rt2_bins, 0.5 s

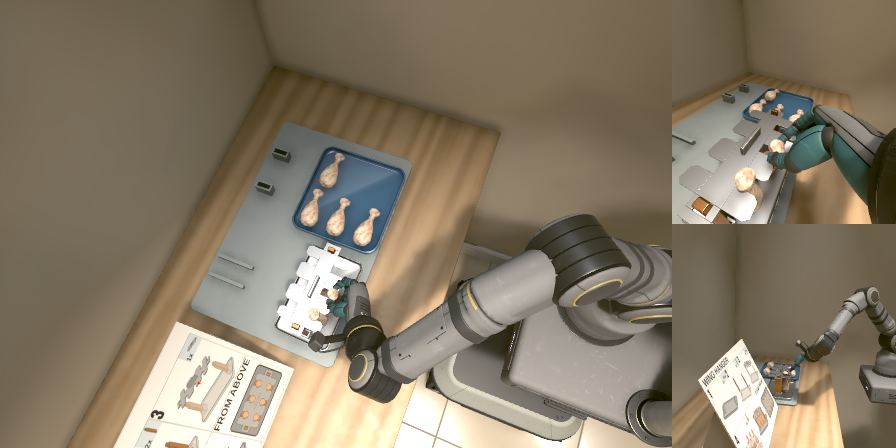R 514 165 115, 62 -2 -79, -4 -100 0, 7, tips 13 26 104, 13 55 105, 5 37 56. Base. Camera 381 303 964, 20 -30 -93, -93 -37 -8

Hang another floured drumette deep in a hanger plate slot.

0 136 128 123 128 128 128 230 128 123 129 128 133 129 128 128 128 128 128 128
